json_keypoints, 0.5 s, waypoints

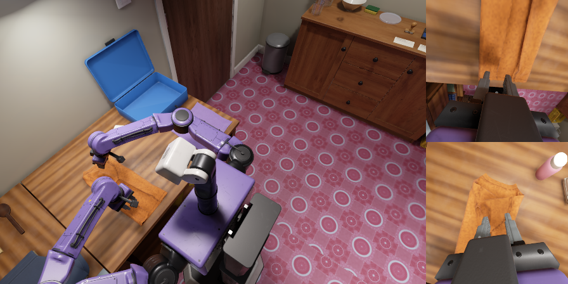R 626 51 116, 35 13 -93, 44 -90 4, 34. L 384 121 106, 0 -14 -99, -2 -99 14, 31. Base. Camera -128 196 1085, 33 -45 -83, -83 -56 -3
{"right": {"points": [583.9, 34.7, 227.2, 614.5, 75.0, 115.1, 638.0, 26.6, 117.0]}, "left": {"points": [384.1, 137.8, 224.4, 383.5, 95.4, 109.3, 384.5, 146.3, 102.0]}, "base": [0.0, 0.0, 0.000]}

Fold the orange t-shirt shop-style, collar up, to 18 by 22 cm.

{"right": {"points": [584.4, 34.6, 227.2, 615.0, 74.7, 115.1, 638.4, 26.2, 117.1]}, "left": {"points": [384.0, 137.7, 224.4, 383.4, 95.4, 109.2, 384.3, 146.3, 102.0]}, "base": [-30.4, 0.0, 0.000]}
